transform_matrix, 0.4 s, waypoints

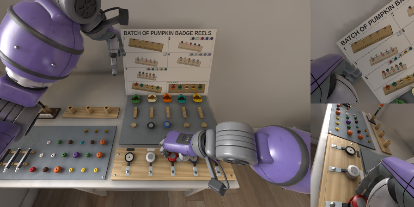R 317 -59 37, -1 0 -100, 50 87 0, 27, tips 15 26 124, 24 67 125, 6 68 126, -10 41 61. L 563 125 236, -1 0 -100, -100 0 1, 96, tips 15 12 123, 21 -106 124, 4 -106 125, -13 -107 122. Base. Head 0 50. Camera 177 0 476, 64 0 -77, 0 -100 0
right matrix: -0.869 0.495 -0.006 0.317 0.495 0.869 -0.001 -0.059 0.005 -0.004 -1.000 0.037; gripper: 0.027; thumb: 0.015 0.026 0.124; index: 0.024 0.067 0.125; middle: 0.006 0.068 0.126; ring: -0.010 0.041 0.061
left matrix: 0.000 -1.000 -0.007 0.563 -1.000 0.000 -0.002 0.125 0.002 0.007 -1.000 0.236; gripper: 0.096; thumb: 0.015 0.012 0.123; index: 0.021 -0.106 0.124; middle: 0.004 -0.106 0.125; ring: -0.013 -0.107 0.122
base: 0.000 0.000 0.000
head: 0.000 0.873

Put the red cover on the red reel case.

right matrix: -0.861 0.506 -0.053 0.316 0.501 0.862 0.081 -0.059 0.086 0.044 -0.995 0.034; gripper: 0.012; thumb: 0.015 0.030 0.124; index: 0.024 0.066 0.124; middle: 0.006 0.064 0.124
left matrix: 0.000 -1.000 0.000 0.563 -1.000 0.000 -0.001 0.125 0.001 0.000 -1.000 0.235
base: 0.001 0.000 0.000
head: 0.001 0.873
